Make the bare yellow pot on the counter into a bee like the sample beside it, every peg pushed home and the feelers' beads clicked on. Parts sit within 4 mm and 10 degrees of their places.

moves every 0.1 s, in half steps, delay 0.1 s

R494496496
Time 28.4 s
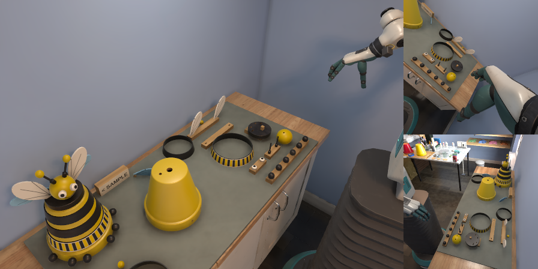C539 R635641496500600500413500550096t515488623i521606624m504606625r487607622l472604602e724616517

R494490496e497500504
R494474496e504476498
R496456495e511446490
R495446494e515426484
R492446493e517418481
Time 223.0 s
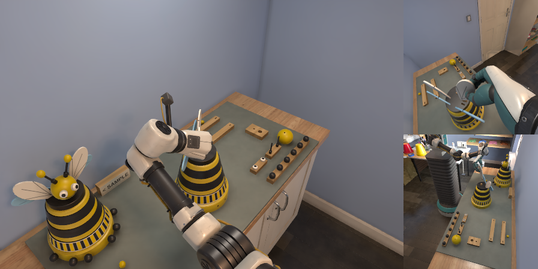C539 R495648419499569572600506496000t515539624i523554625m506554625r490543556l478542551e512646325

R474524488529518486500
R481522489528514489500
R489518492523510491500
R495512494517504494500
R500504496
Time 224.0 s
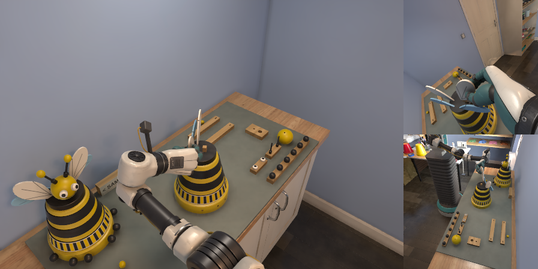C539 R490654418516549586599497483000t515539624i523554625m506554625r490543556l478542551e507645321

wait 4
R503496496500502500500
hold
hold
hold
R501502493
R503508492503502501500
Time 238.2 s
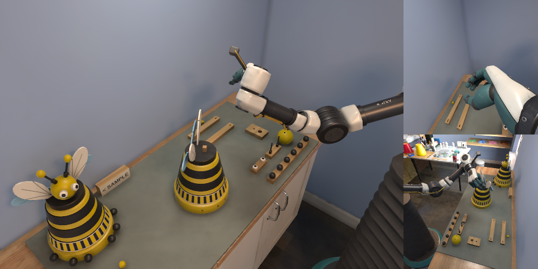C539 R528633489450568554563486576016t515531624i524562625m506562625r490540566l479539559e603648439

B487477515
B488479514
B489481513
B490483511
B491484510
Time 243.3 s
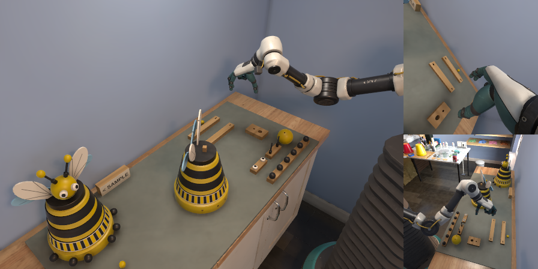C539 R542661520512598516408505538089t515494624i524599626m506598626r490540566l479539559e625657507

R515508499505462487500
R514508498507464488500
R516508497507464488500
R517510494506462488500
R518510496506462488500
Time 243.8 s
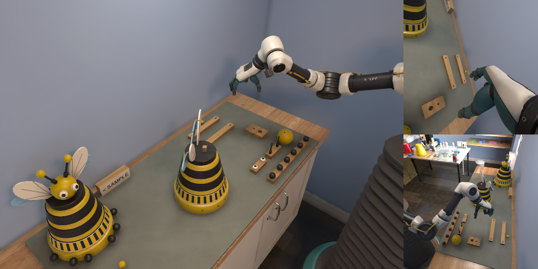C539 R546665520516595527401516503089t515494624i524599626m506598626r490540566l479539559e631654516

R518512496505462487500
R516510497505464487500
R517512494505464487500
R517512494506464488500
R519514493504462489500
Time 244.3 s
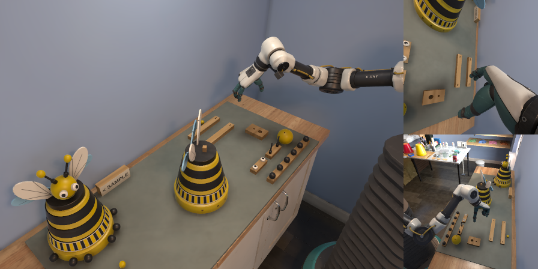C539 R550668520517592536407527475089t515494624i524599626m506598626r490540566l479539559e634652520

R520514495503462488500
R520514495503462488500
R520516495503462488500
R522516494503462488500
R522516494501464488500
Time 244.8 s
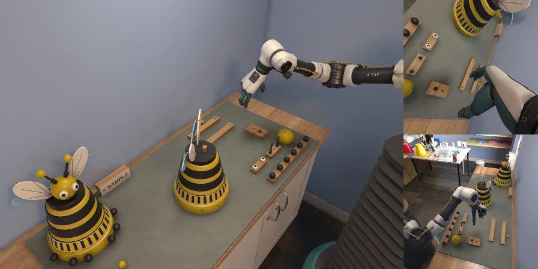C539 R554673519512589545426538445089t515494624i524599626m506598626r490540566l479539559e638648525

R522516494501464488500
R522518494500462487500
R523520493498462487500
R525520492498462487500
R526518494498462487500
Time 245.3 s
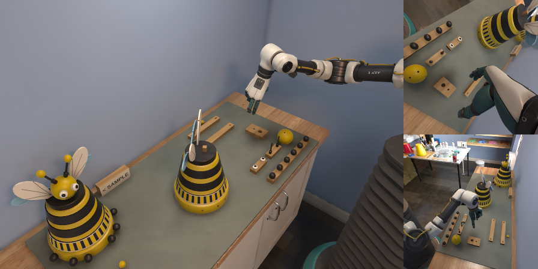C539 R560679518506587548452545424089t515494624i524599626m506598626r490540566l479539559e641646528

R526520494497462488500
R527520496497464488500
R529520495494464487500
R531522494494462487500
R531522496492464488500
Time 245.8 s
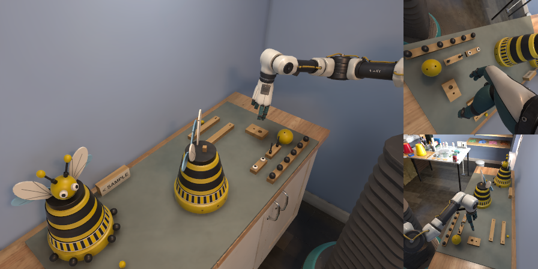C539 R565684517500588547482546413089t515494624i524599626m506598626r490540566l479539559e643643531

R533522495492464488500
R533522495490464487500
R536524496490464487500
R537524498490464487500
R538522495488464488500
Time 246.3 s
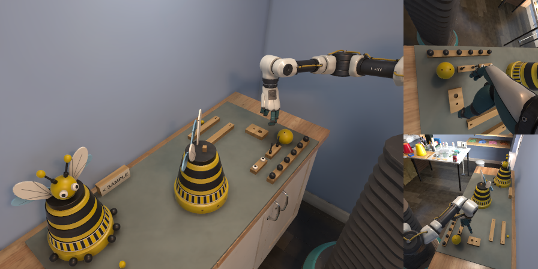C539 R573691516495592539516539409089t515494624i524599626m506598626r490540566l479539559e646640533

R540518492485466487500
R541514487483466488500
R541510485481466489500
R544508486481466489500
R547510491480468490500
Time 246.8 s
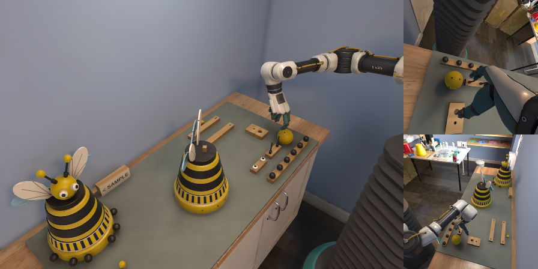C539 R584696513495597523549522416089t515494624i524599626m506598626r490540566l479539559e648635536

R545514496480470490500
R541520503478472491500
R537524507479474492500
R524524509484480494500
R513518505489486496500
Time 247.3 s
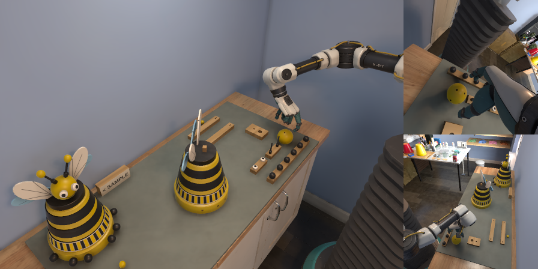C539 R593701513498600505569505428089t515494624i524599626m506598626r490540566l479539559e649632537

R507510501
R504502500498498501500
hold
R501496497500500500500
hold
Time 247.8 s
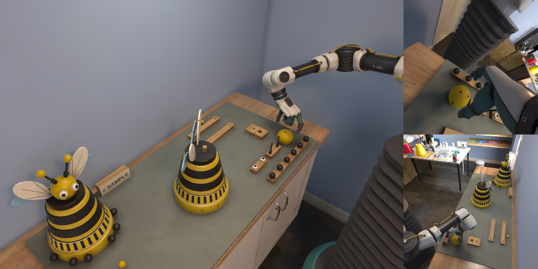C539 R595704514499600500573500432089t515494624i524599626m506598626r490540566l479539559e650636536

hold
R502496499
hold
hold
hold
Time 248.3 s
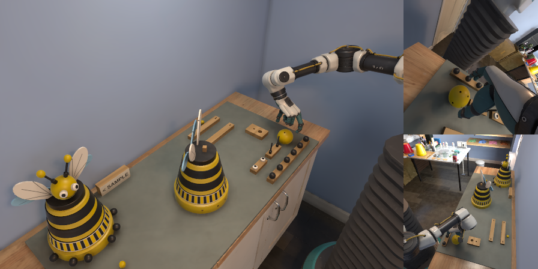C539 R595704514500600500573500432089t515494624i524599626m506598626r490540566l479539559e650636536

hold
hold
hold
R499498498
R498498496
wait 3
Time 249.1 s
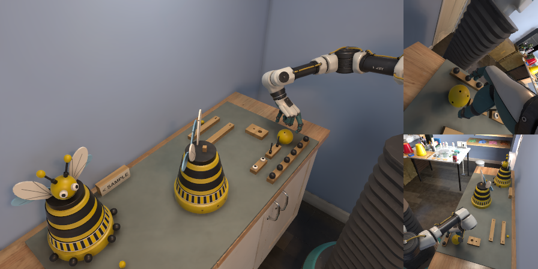C539 R594704513500600500573500432089t515494624i524599626m506598626r490540566l479539559e650637536

R501514497
R500532496
R499544494
R499544494502500499500
R500538496
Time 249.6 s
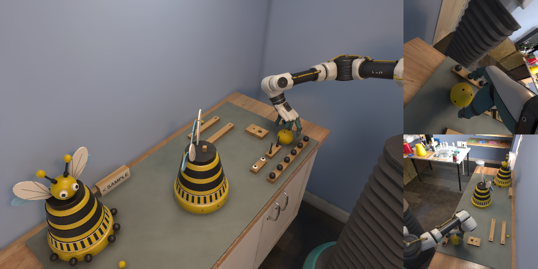C539 R594711513500600500573500432089t515494624i524599626m506598626r490540566l479539559e650645533

R501530497
R502526499
R501524497
R501514497
hold
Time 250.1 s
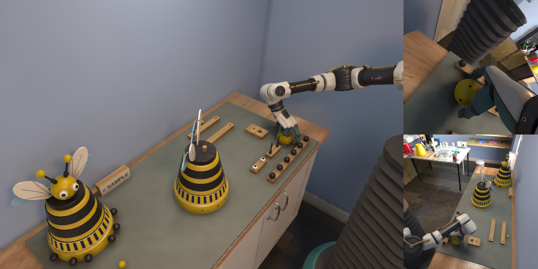C539 R594720513500600500573500432089t515494624i524599626m506598626r490540566l479539559e650656528

hold
Rt500507500i500495500m500495500
Rt500513500i500489500m500488500
Rt500513500i500489500
Rt500512500i500489500m500488500
Rt500501500i500491500m500495500
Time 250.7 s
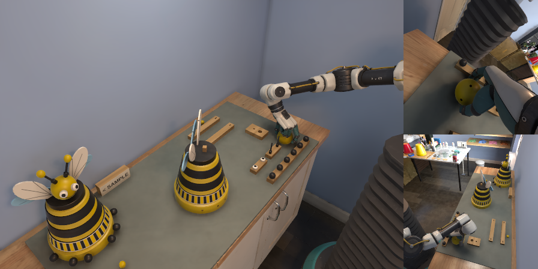C539 R594720513500600500573500432067t515506624i524588626m506588626r490540566l479539559e650656528

Rt501505500i500499500m500499499
Rt501515500i499497500m500496499r500500498l500500498
Rt501525498i499494500m500492499r500500497
Rt501526497i499490499m500489498l501500497
Ri499488499m500487498r500500497
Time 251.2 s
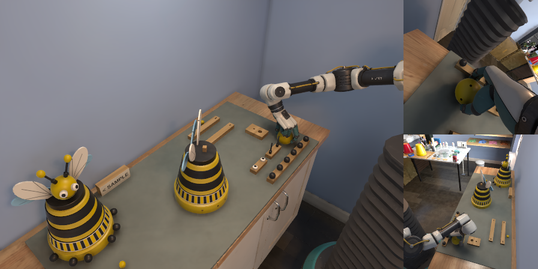C539 R594720513500600500573500432064t515509624i524587626m506587625r490540564l479539558e650656528

Ri499487499r500500497l501501498
Rr500500497l500500498
Rr500500497l500500498
hold
R501486497r500500497l500501498
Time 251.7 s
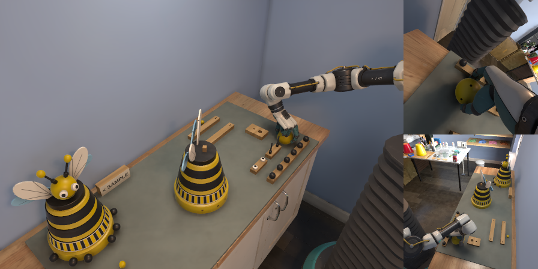C539 R594720513500600500573500432063t515509624i523587625m506587625r490540560l479540554e650656528

R502466499
R497444499501504502500
R494428501504510503500r499501498l500501498
R483420497505518506500
R467416496506528508500
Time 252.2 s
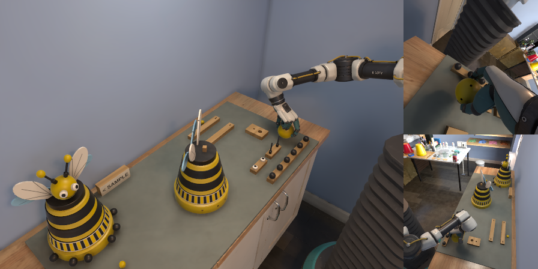C539 R592707513498600503569503427063t515509624i523587625m506587625r490541557l478541551e650641535

R450420493505536511500r500502499
R441430488505538511500
R440438480503538512500
R441444475501538511500
R442446470501538511500
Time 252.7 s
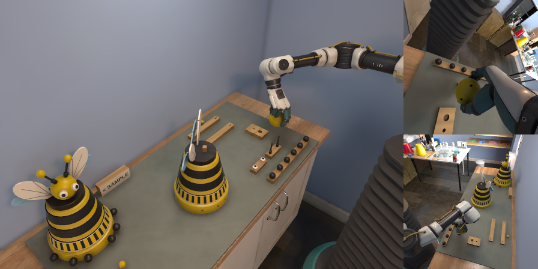C539 R579691511491599508544511411063t515509624i523587625m506587625r490543556l478542551e647632536

R444450467500538509500
R448452461499540507500
R451454457498540505500
R452458454497540504500
R453460453496538502500
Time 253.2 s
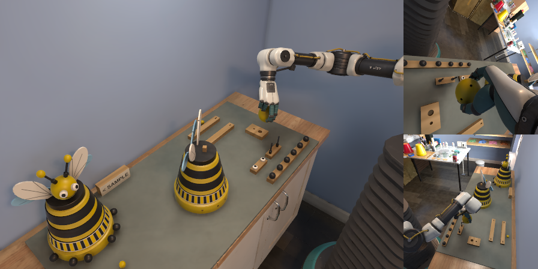C539 R565680502489599511511512401063t515509624i523587625m506587625r490543556l478542551e643639532

R455462453498538501500
R458464449498540501500
R459466446496540500500
R461466446496540500500
R461468446496538497500
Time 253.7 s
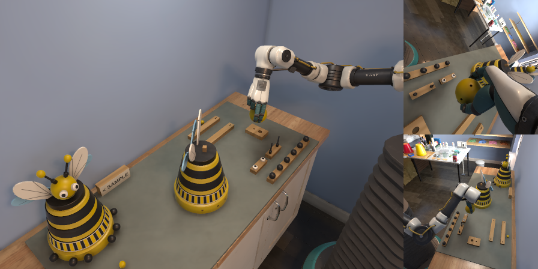C539 R553671490493599511476509403063t515509624i523587625m506587625r490543556l478541551e633650521

R463470445496538497500
R462472443496538495500
R462472443496540495500
R462474443496538495500
R462474443496538497500
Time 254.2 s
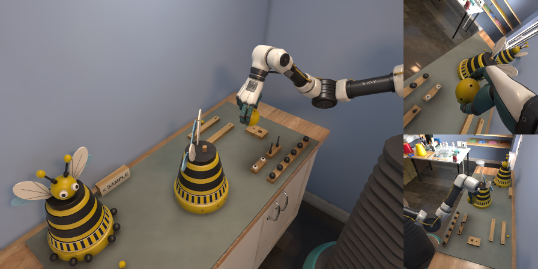C539 R542664475501600508442507418063t515509624i523587625m506587625r490543556l478541551e619658498

R462474443497538495500
R460474444497540495500
R460476444497540495500
R458478445498538496500
R457480447500538496500
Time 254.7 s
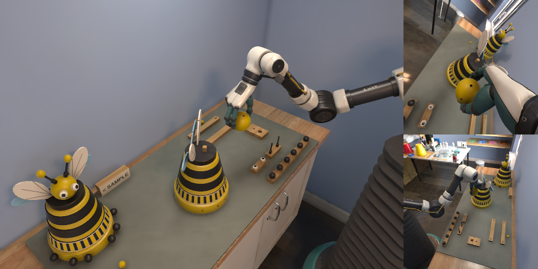C539 R532660462508600503421508440063t515509624i523587625m506587625r490543556l478541551e611657479

R455480448501538497500
R453480447501540497500
R452482450502540499500
R449484453502538499500t500524497i500488500
R445484455503538501500
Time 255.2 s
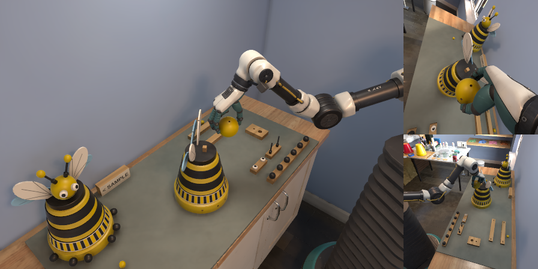C539 R518656448512599500404512473063t515509624i524587625m506587625r490543556l478541551e604645455

R444484458504540505500
R444486462505540506500
R448492469505536511500
R454500478504532514500
R467510487503524512500
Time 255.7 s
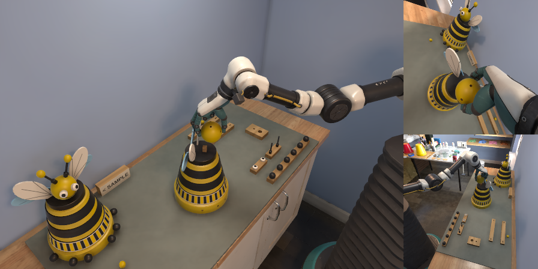C539 R505654439508600500400508503063t514509624i524587625m506587625r490543556l478541551e601631445

R482514495502518513500
R493510499500510509500
R502506499500504504500
hold
hold
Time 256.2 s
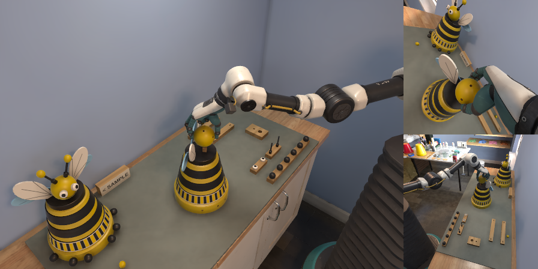C539 R501657438501600500401501514063t514509624i524586625m507587625r490543556l478541551e602629442

Rt502524497
hold
hold
R504496500
R505496502
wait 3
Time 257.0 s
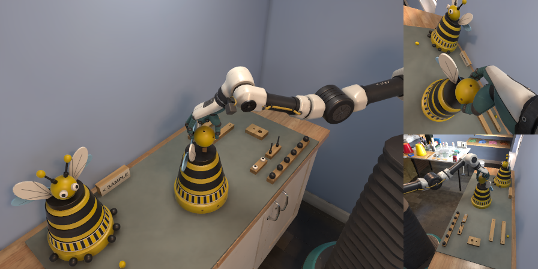C539 R501657438501600500401501514063t514509624i524587625m507587625r490543556l478541551e602630442

Rt503524497
hold
hold
R505496497501502502500
R505502496
R505506496502504499500
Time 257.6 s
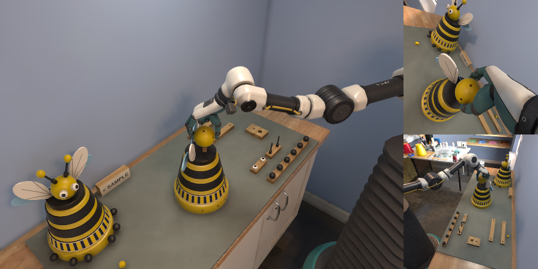C539 R501657438501600500401501515063t516509624i524587626m506587625r490543556l478541551e602630442

R505508496502504499500
R505506497
R505508497
R504506500
R504506500
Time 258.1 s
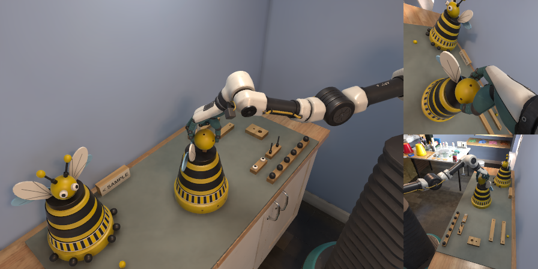C539 R501660438501600501401501516063t516509624i524587626m506587625r490543556l478541551e602631441

R504508498
R504506498
R505508497
R505506497
R504506498
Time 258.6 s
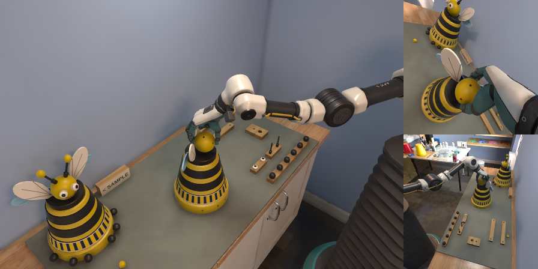C539 R501663438501600501401501517063t516509624i524587626m506587625r490543556l478541551e602632441

R504506498
R504508498
R504506498
hold
hold
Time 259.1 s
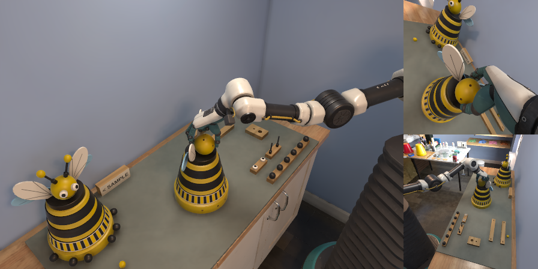C539 R501665438501600501401501516063t515509624i524586626m506586625r490543556l478541551e603634441

Rt501516499i499492500m499492499
R504500498t500504500i500498500m500498500
Rt500498500i500502500m500501500
Rt500497500i500504500m500504500
Rt501493500i500507500m500507500r500500501l500500501
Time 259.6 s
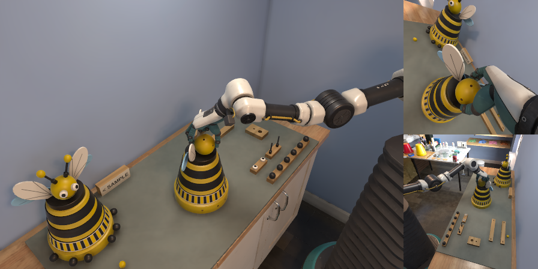C539 R501666438501600501401501516067t515506624i524588625m506588625r490543556l478541551e603634441

Rt500490500i500508500m500509500r500500503l500499503
Rt500493500i500505500m500505500r500499504
Rt500497500r500498507l501498505
Rr500499504l500500503
Rr500501504l500500503
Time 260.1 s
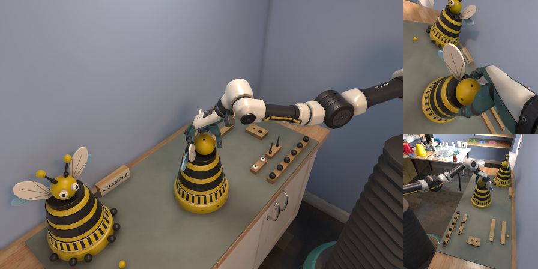C539 R501666438501600501401501516083t515498624i524596626m506596625r490541562l479540555e603634441

Rr500500502l500500502
Rr500500502
R505490497l500500501
R505472497r500499501l500500501
R504452498r500499501
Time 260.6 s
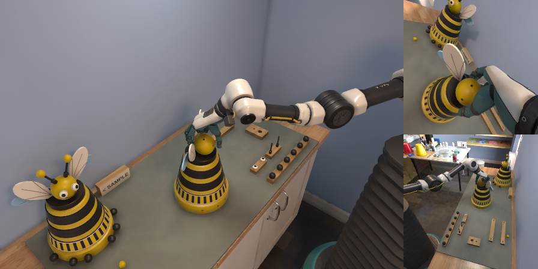C539 R501665438501600501401501517083t515498625i524596626m506596625r490541565l478540558e603633441

R504440498r500499501
R504440498
R506448499l501499501
R504458498
R504476498
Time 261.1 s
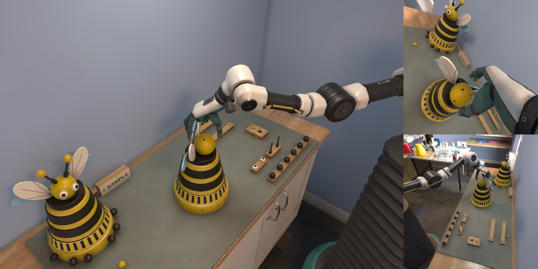C539 R501653438501600501401501517083t515498625i524596626m506596625r490540566l479539559e601625441

hold
hold
R515490513499504498500t500508500i500493500m500492500
R525482530498506496500t500511500i500489500m500488500
R539470554498512492500t500511500i500489500m500488500
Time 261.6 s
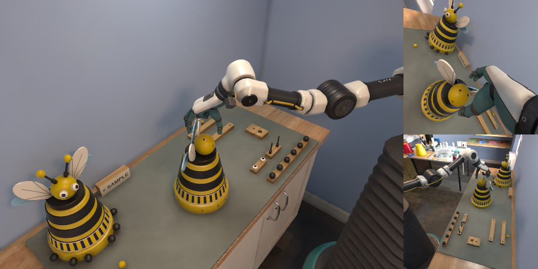C539 R501651438502600501402502517080t515499625i524594626m506594625r490540566l479539560e601625441

R551464571499516489500t500511500i500489500m500488500
R567484570501518488500t500510500i500489500m500488500
R577518559502518490500t500510500i500488500m500488500
R582552543503514492500t500509500i500495500m500495500
R580570528503512496500t500499500i500498500
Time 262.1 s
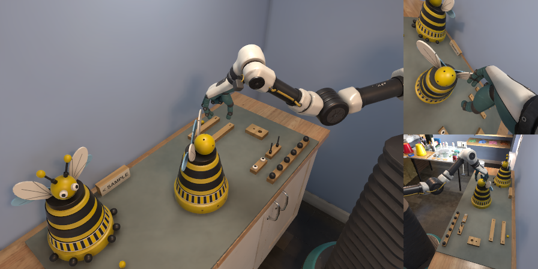C539 R515648454509600500405509530044t515516625i524576626m506574625r490540566l479539560e602638448

R576586519504508498500t500504499i499496499m500497499l500500499
R571590515503508501500t500503500i500497500m500498500l500501500
R568594512501506502500t500507499i499496499m500497499
R565594511501506502500t500502500i500499500m500500501l500500501
R562596510502506504500
